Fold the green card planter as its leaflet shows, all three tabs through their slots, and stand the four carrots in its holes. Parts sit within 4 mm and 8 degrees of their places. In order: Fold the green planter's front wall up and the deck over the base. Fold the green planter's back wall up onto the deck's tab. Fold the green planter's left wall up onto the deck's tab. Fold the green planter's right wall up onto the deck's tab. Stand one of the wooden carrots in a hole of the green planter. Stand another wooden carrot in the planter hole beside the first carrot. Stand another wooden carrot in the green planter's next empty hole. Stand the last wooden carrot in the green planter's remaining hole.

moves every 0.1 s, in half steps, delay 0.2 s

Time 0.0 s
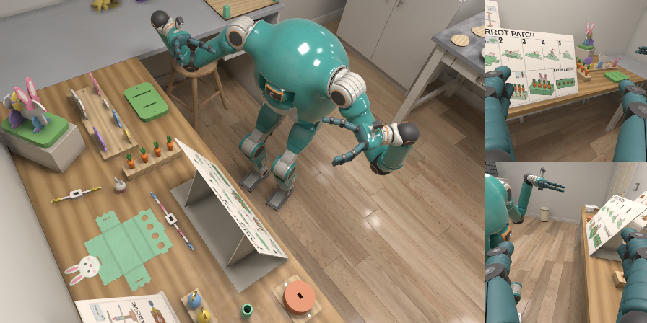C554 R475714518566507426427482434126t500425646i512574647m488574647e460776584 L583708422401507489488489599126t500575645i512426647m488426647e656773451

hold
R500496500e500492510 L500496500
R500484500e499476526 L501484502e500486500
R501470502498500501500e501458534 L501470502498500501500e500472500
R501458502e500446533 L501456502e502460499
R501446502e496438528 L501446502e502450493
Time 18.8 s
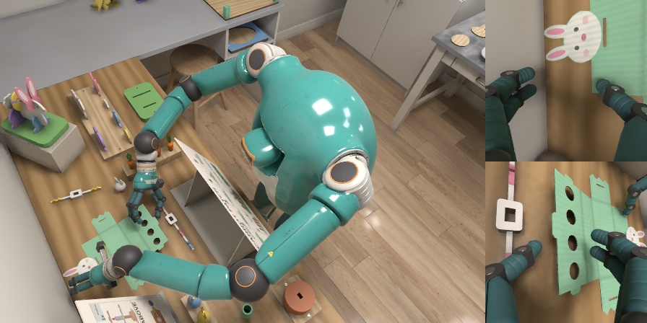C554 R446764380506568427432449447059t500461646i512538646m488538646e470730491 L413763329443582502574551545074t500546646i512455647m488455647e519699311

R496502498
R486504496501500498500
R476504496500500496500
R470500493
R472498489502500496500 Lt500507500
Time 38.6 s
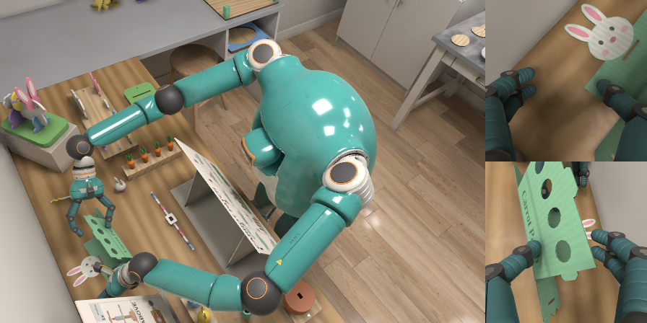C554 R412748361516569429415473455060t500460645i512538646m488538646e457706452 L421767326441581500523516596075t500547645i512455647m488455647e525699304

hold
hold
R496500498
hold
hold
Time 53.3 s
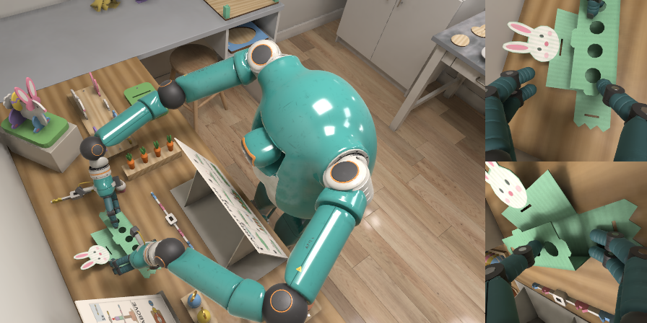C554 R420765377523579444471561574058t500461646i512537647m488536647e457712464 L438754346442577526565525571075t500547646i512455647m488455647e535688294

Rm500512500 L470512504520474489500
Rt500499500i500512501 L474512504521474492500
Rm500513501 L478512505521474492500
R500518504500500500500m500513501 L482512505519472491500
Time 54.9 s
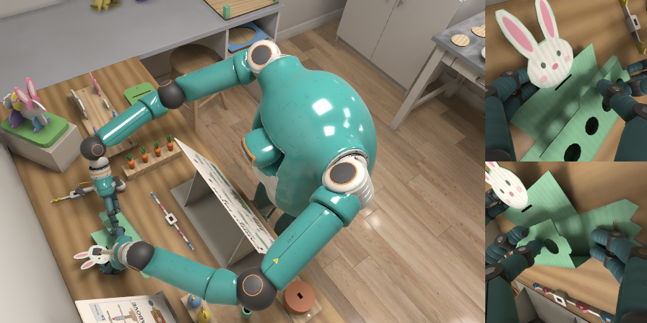C554 R420765376523579444471561574060t500461646i512538647m488538646e457712464 L421762354444574537511463592075t500547645i512454647m488455647e523702307

L524488511483532512500i500495500
Ri500513500 L523488508483532514500
L521490507483532514500
L522492505483532514500
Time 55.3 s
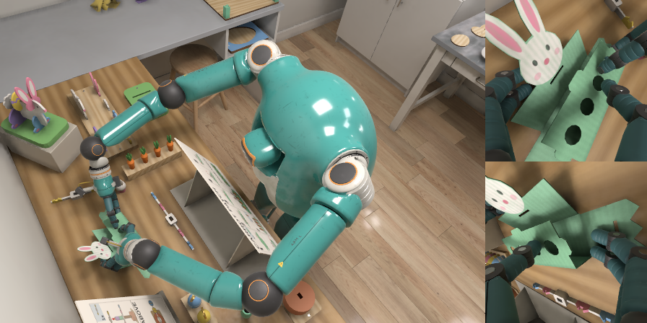C554 R420765376523579443471561574060t500461646i512538647m488538646e457712464 L426759356445573541535476590088t500553645i512448647m488448647e526701304

Rt500501500 L522494505481530513500
L522498505481528513500
L520500505478528514500
Rm500512501 L521504503478528514500
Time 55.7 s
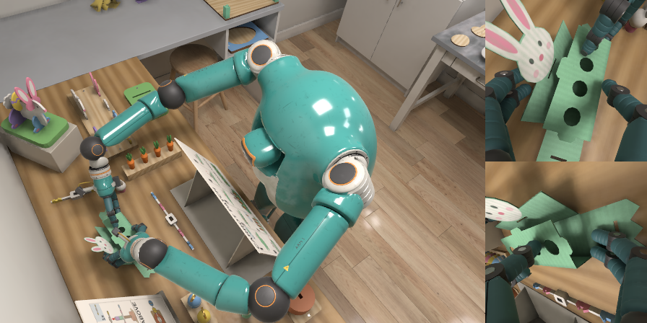C554 R420765376523579443471561574060t500461646i512538646m488538646e457712464 L431757357447573543557494582088t500553645i512447647m488448647e529699301

L519504502478528514500
Ri500512501 L518506499478528514500i500501500
L514508498478526514500
L512510499479526517500i500502500
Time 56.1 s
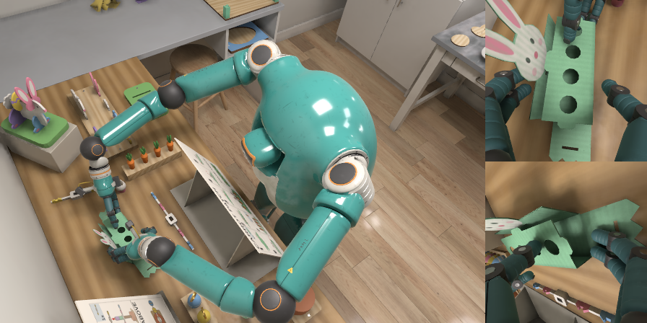C554 R420765376523579443471561574060t500461646i512538646m488539646e457712464 L436757358447574542572514568088t500553645i512447647m488448647e532698299

L511510496478526519500
L511510496478526519500i500503500
Rt500500499m500511501 L508508497479526517500
Ri500511500 L506506496479526517500i500504500
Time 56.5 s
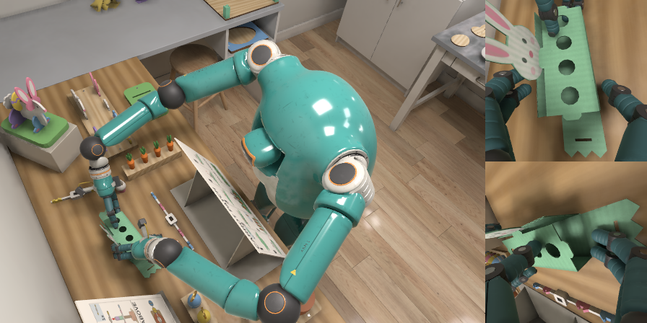C554 R420765376523579443471561574061t500461646i512539647m488539647e457712464 L439759357445573540581534549089t500553645i512446647m488448647e534697297

L502504495484520515500
Rt500501500 L501502498492510507500
Li500505500
Rm500511501 L498500499t500498501
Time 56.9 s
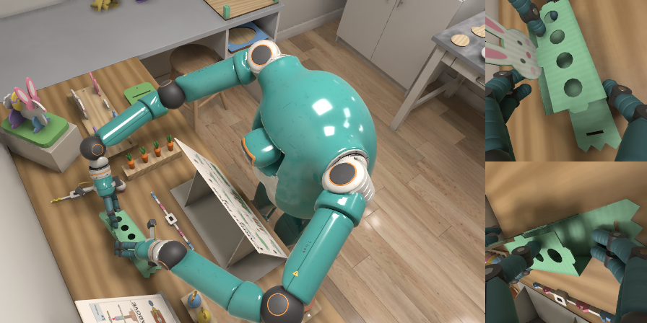C554 R420765376523579443471561573061t500460645i512539647m488539647e457712464 L440760356443572540582548531090t500554645i512446646m488448647e536697296

Rt500502501 Li500505500
R500520504505500502500i500510500 L498502499501500498500i500505500
R499522502512500503500m500510501 L497504497505500494500
R500524500517500506500 L495504496508502493500t500497500i500505500e494492504
R501522498519500506500
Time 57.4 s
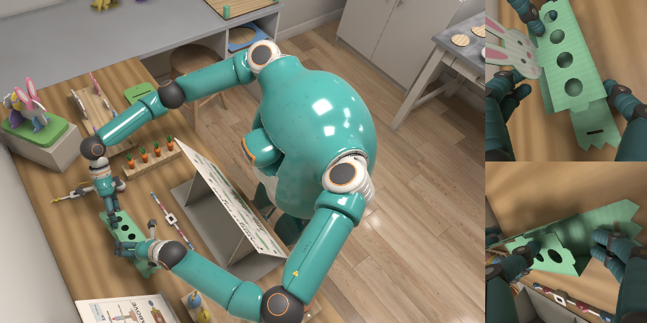C554 R420765376523580444470560574061t500460645i512539647m488538647e457712464 L440760356444572540583547530090t500555646i512447646m488448647e536697296

R501522498517500506500 Li500505501
R500522500511502505500m500512500 Lt500496500
R499520502507502503500
R498520504507502503500i500510501
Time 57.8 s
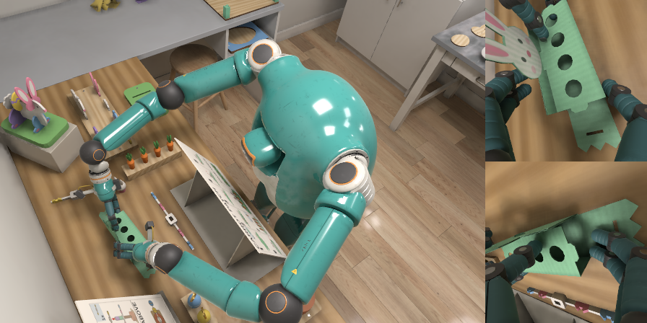C554 R421766375519587454468550580059t500462646i512538646m488537647e456709460 L440760356446573543584544531087t500553646i512450646m488448647e535696296

R498522504508502501500i500509501 Li500502500
R498522504508502501500t500500501
Ri500508501 L499502502t500499500
R501524503i500505500m500505500 L499500502497500503500
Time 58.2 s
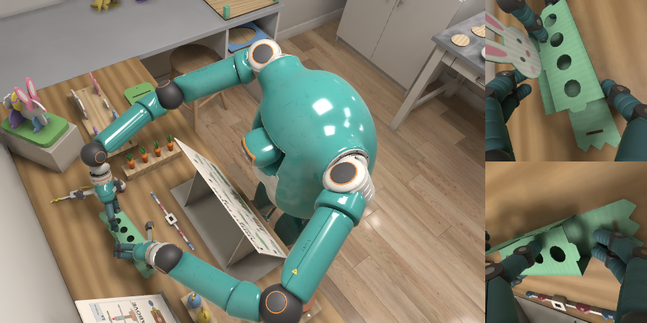C554 R421766375517588456469547583061t500461645i512540647m488540647e456708459 L440760356446573543584544531087t500552646i512449647m488448647e535696296

R501524503t500505500i500498500m500498500
R501524503506500501500t500508499i500494499m500494499
Rt500509499m500493500
Ri500495500 Lt500501500
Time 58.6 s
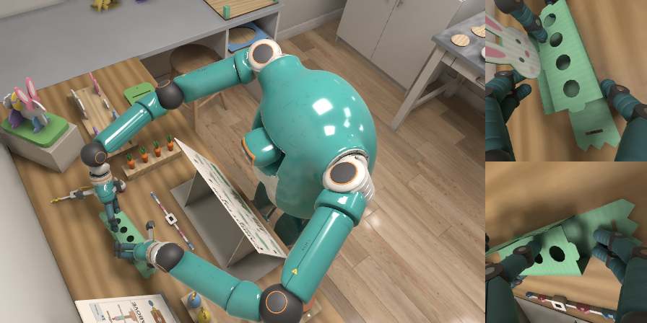C554 R420766375516589457469546583063t500461645i512540647m488540646e456708459 L440760356445573542584545531087t500552646i512447647m488448647e535696296

Rt500500501i500502501m500502501
L498504499504500495500
Ri500503500m500503500 L496510498514500484500
Rt500502501 L503510493516498479500i500504501
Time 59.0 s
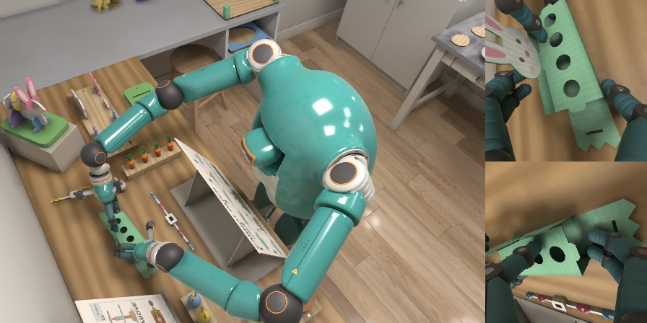C554 R420766375516589457469546583057t500461645i512535647m488535647e456708459 L440760356446573542584545531088t500553646i512448647m488448647e535695296

Rt500503501m500502500 L515504482510494483500
L523500473503490484500
Rt500504501m500502500 L524498471499486482500i500502500
L522498470498486479500i500499500
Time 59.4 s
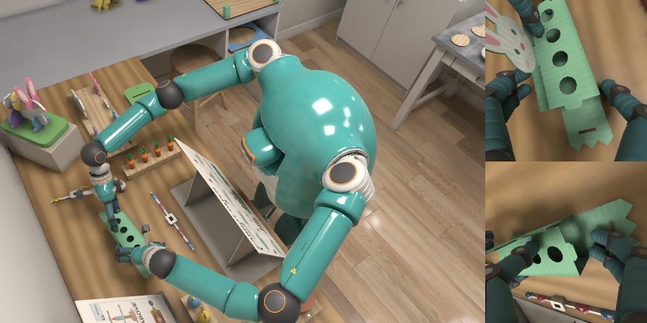C554 R420766376516589457469546583061t500459645i512537647m488537647e456708459 L442762354454575547588531536087t500553646i512450647m488448647e535696297

Rt500505501 L521498472501486478500i500498499
Rm500502500 L523498473501484478500
L523498473498484479500i500498500
Rt500506501 L516500479506470476500t500495500i500505500m500505500
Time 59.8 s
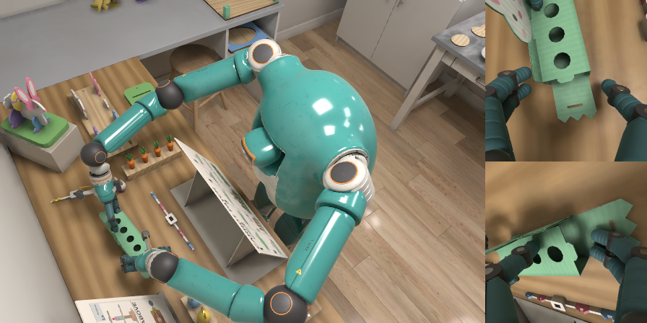C554 R420766376516589457469546583062t500459645i512538646m488538647e456708459 L447761348460582542587519545087t500553646i512450647m488448647e537692294

L507500490520444470500i500505500e498484499
L499500497531426466500t500495500m500505500e496486500
L496502498534420465500i500503500m500504500
Rt500506500m500499500 L499504497532420464500
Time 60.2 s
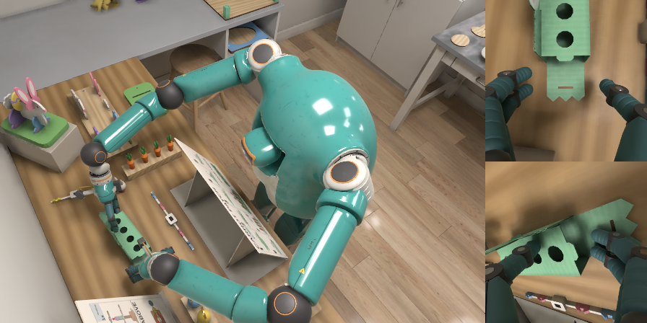C554 R420766375516589457469546583061t500460646i512538646m488538646e456708459 L451761344466586538575500567081t500550646i512452647m488451647e537688293

L498500499531420466500t500501500i500501500m500501500
Rt500507500 L498500499531420466500t500498500i500504500m500503500
L498502499534420465500t500499500i500501500m500501500e495488502
L496502498534420465500t500497500i500503500m500503500
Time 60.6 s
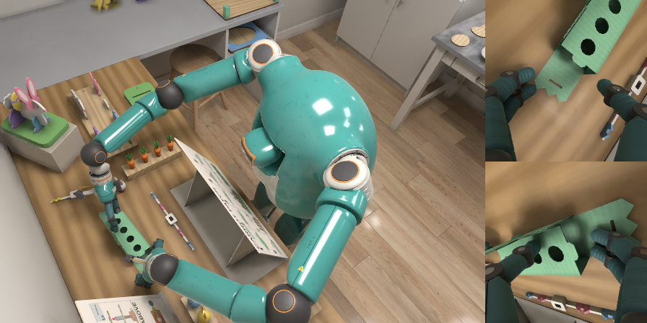C554 R420766375516589457469546583061t500460646i512538646m488538646e456708459 L451761344466586538521467592076t500548646i512455647m488454647e537686293

L496500498534420465500t500499500i500499500m500499500
L499502497526438472500
Rt500507500 L498502499513470486500
L498502499502492496500
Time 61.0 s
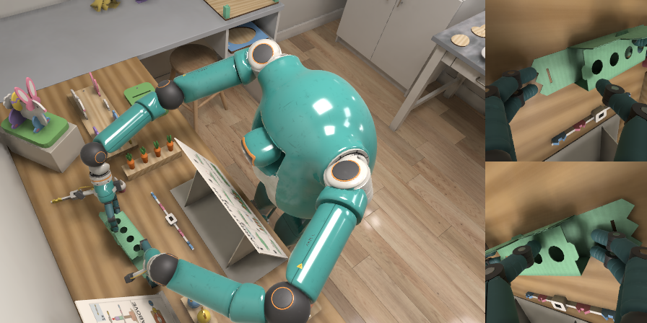C554 R420766375516589457469546583061t500460646i512538646m488538647e456708459 L451761344466586539457449575072t500546646i512457647m488456647e536684294

Li500499500
Rt500507500
hold
Rt500508500
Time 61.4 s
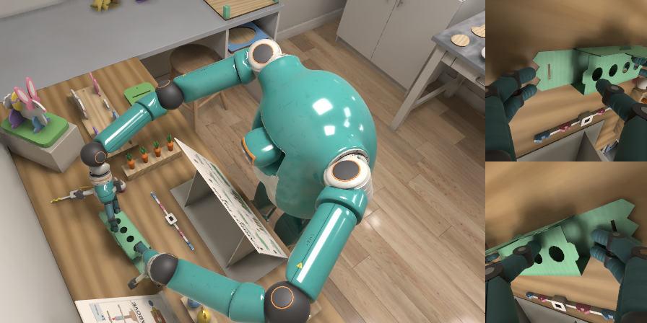C554 R420766375516589457469546583060t500460645i512538646m488538647e456708459 L451761344466586538444449565073t500546646i512456647m488455647e536684294

hold
L496504498
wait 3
L498514499
L497524503503500499500
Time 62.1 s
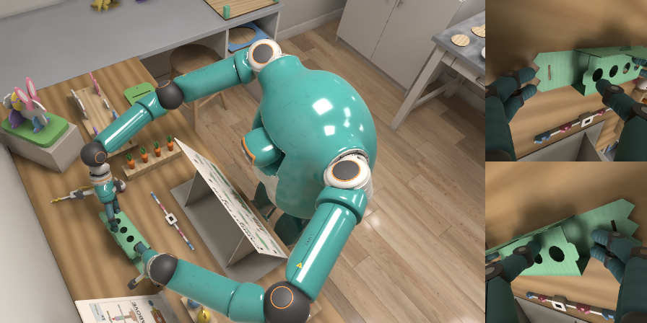C554 R420766375516589457469546583060t500460645i512538646m488538647e456708459 L451761344466586538444449565073t500546646i512455647m488455647e536684294

L492520507
L486508511
L485504513
L487504514
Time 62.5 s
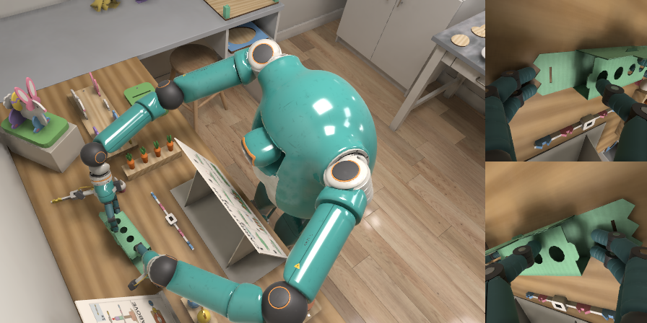C554 R420766375516589457469546583060t500461645i512538646m488538647e456708459 L450764345466586539444448565073t500546646i512455647m488455647e535686295

Rt500508500 L492500507
L493496506
L494488504m500502500
R501522503 L496480505505502504500i500503500
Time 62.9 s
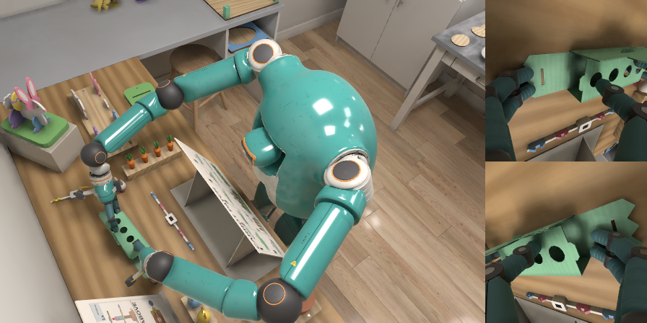C554 R420766375516589457469546583060t500461645i512538646m488538647e456708459 L448764347467586539444449565075t500546646i512453646m488453646e532686296

L494472504507500508500i500504500m500504500
L493470506511500509500i500505500m500505500
Rt500508501 L490468508515500511500i500505500
L488472512516500514500i500506500m500506500
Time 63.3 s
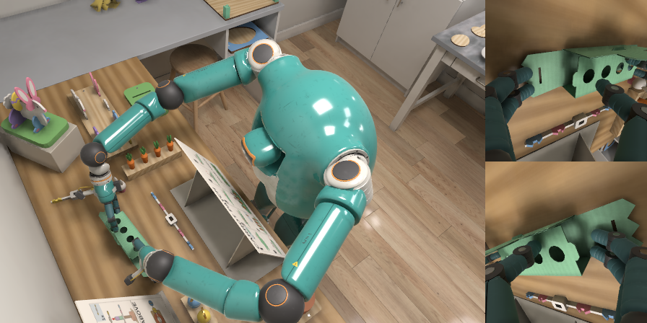C554 R420766375516589457469546583060t500461645i512538646m488538647e456708459 L448760347465584541445446564076t500546646i512452646m488452646e534685295

L484476515516500514500
Rt500508500 L483482519516500514500i500507501m500506501
L483490519512502512500i500506501m500505501
L483498519511502509500m500503501
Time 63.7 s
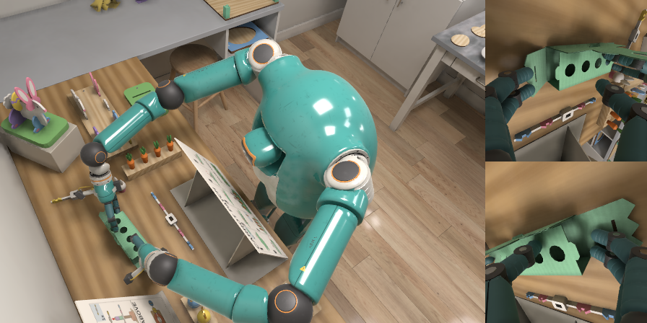C554 R420765375516589457469546583060t500461646i512538646m488538647e456708459 L447753349459577548449436558075t500546646i512454646m488454646e537686293

L481504518i500500501
L482500516i500498500m500498500
Rt500508499 L484498515i500497500m500497500
L489502510i500497500m500497500
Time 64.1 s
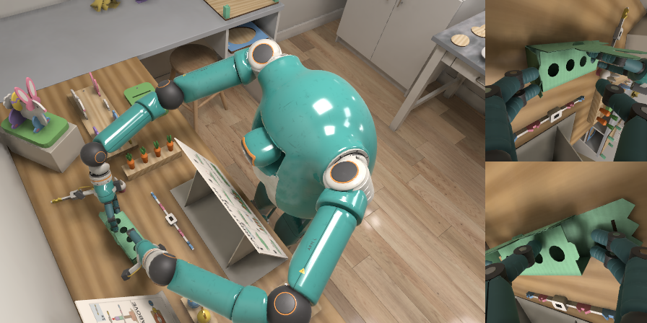C554 R420766375516588456469547583060t500461646i512538646m488538647e456708459 L443751353455571554454430554070t500546646i512459647m488459647e537689294

L491502505
L495502502i500498500m500498500
hold
hold
